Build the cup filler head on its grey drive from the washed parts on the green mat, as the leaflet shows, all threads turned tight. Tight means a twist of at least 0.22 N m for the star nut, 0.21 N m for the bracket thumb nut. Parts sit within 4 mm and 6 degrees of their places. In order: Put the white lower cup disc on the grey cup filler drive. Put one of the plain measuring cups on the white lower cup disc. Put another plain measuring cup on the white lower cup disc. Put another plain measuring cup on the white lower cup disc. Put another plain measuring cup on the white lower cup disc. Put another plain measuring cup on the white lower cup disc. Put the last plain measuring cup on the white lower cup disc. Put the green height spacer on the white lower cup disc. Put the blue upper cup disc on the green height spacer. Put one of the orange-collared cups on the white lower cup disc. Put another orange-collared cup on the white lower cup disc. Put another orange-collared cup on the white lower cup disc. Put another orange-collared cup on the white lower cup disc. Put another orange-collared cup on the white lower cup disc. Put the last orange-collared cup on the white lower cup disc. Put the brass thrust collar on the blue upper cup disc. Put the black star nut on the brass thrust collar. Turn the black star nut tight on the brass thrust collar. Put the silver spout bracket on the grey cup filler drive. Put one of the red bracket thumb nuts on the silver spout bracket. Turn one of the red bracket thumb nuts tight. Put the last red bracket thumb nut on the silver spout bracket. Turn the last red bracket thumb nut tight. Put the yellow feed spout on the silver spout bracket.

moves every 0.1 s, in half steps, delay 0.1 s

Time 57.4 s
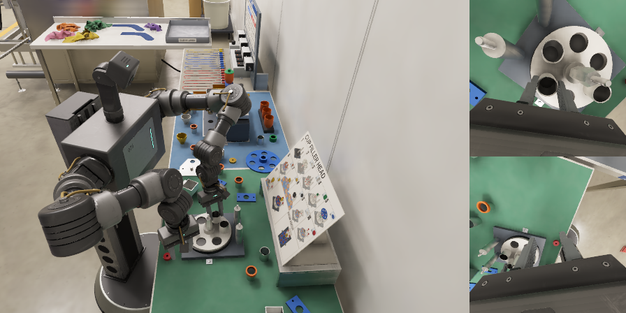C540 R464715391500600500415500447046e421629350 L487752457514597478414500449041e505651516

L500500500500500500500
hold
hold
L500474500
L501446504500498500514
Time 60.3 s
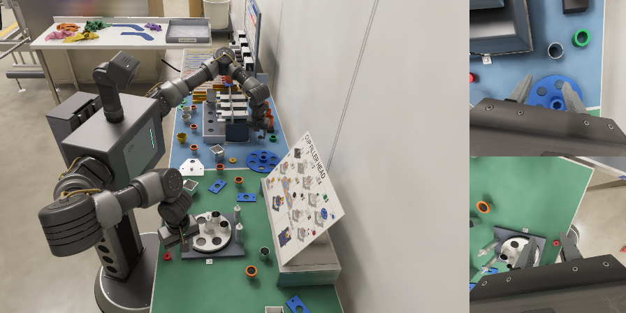C540 R464715391500600500415500447046e421629350 L537743589505597525598500480060e491650605

L531522579502458499500
L518532542502476499500
L510526518502490499500
hold
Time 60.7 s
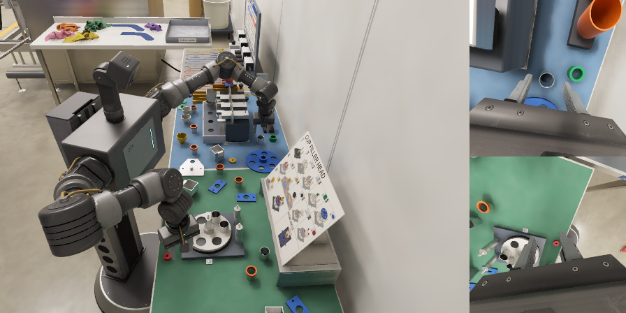C540 R464715391500600500415500447046e421629350 L542748603498597525600500508060e493655605

hold
hold
hold
L499516498
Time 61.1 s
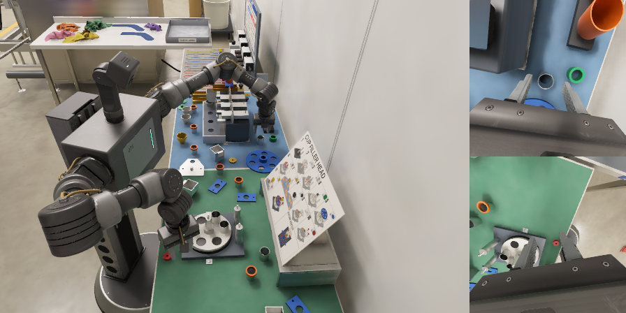C540 R464715391500600500415500447046e421629350 L543748603498597526600500508060e493655605

L497530497
L497538497e504530505
L500538497
L499536498
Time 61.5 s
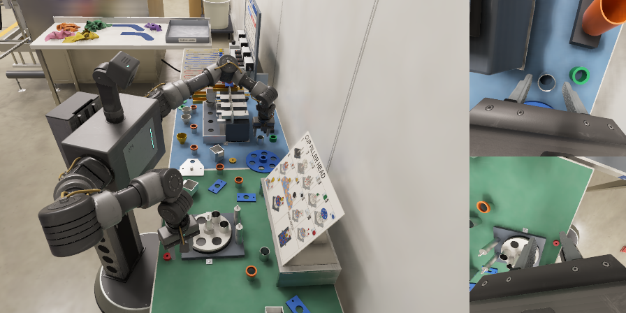C540 R464715391500600500415500447046e421629350 L542754603498597526600500508060e494658605

L500530500
L499516498
L499506498
hold
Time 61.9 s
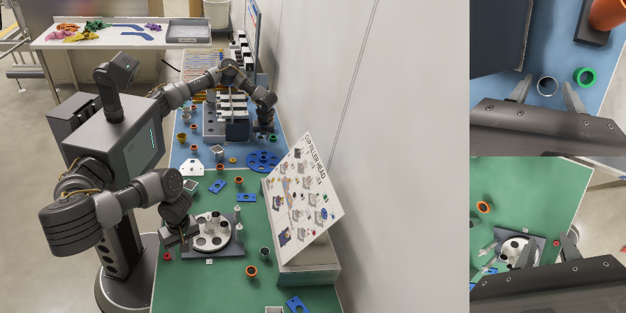C540 R464715391500600500415500447046e421629350 L542759603498597526600500507060e495662604

L500500500500500500460
L500500500500500500460
L500500500500500500460
L500500500500500500460
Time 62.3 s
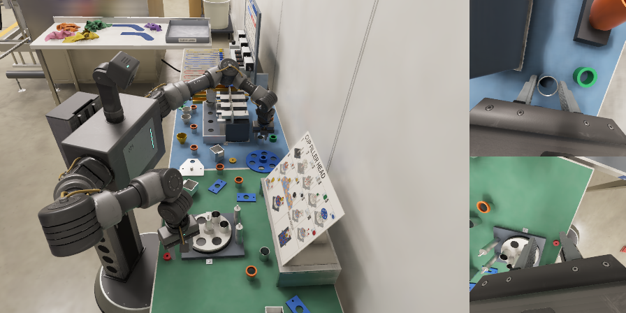C540 R464715391500600500415500447046e421629350 L542759603498597526600500507038e495663604

L500498500500500500490
L500498500500500500490
L500498500500500500490
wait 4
L500472500
L499440496500502500500
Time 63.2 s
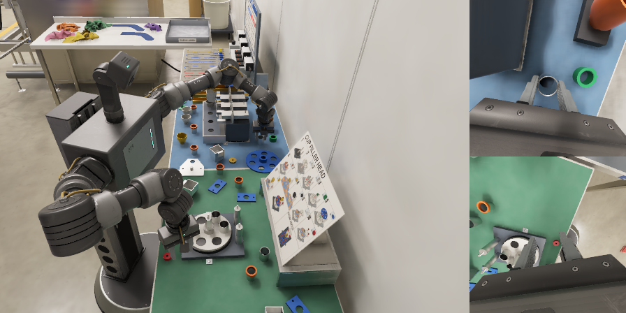C540 R464715391500600500415500447046e421629350 L542758603498597526600500507037e494662605

L493412477500516500500
L483406453500534500500
L475428419500558500500
L468460390500578500500e492460494
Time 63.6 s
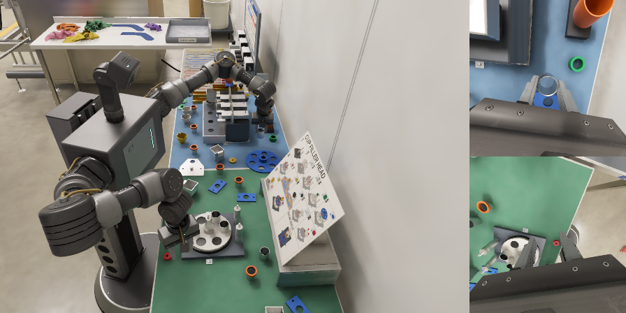C540 R464715391500600500415500447046e421629350 L540742596503597526600499491037e491655607

L465480371501590502500e503466482
L462486368501592502500e510472472
L461486367498594501500e512476468
L460484365498594501500e515474463
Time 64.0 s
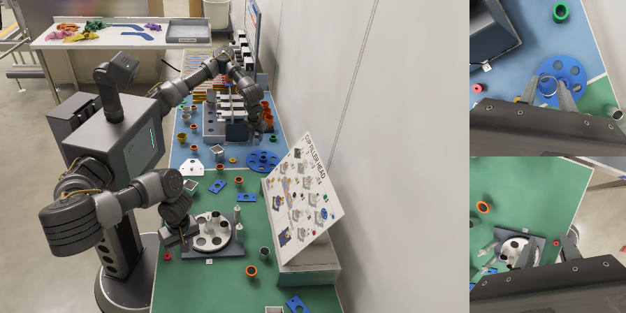C540 R464715391499600500415500447046e421629350 L532737568519596519570500429037e491646602

L459484364498594501500e520474453
L457484362498594501500e524476448
L457484359498596501500e524478442
L457486362498594501500e524480436
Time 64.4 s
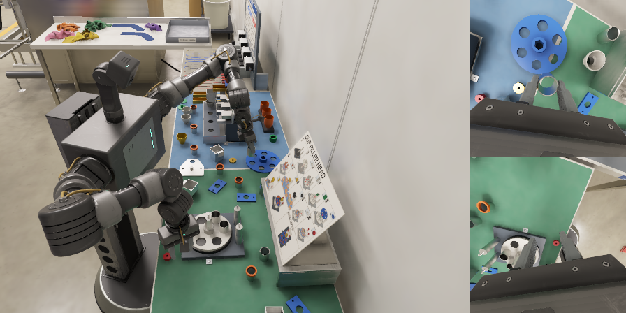C540 R464715391500600500415500447046e421629350 L525734544526596506520500402037e495642595

L456488364498594501500e525484434
L456488361498594501500e526488427
L454490362498594501500e525492422
L456492361498594501500e524496415
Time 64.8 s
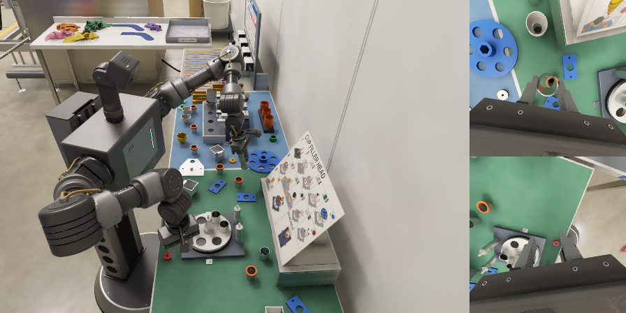C540 R464715391500600500415500447046e421629350 L516731513523597488449501414037e501638577

L456492361498594501500e522500412
L456494364498594501500e519502409
L454494362498594501500
L453494363498594501500
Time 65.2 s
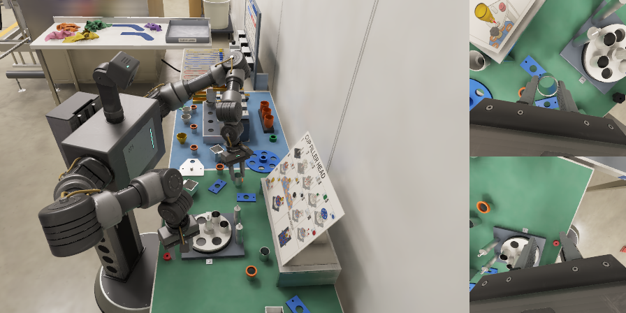C540 R464715391500600500415500447046e421629350 L508730489512597478410500456037e504637563

L453494366497592500500
L455494369497592500500e495500385
L454492368498594501500
L455492372500592500500
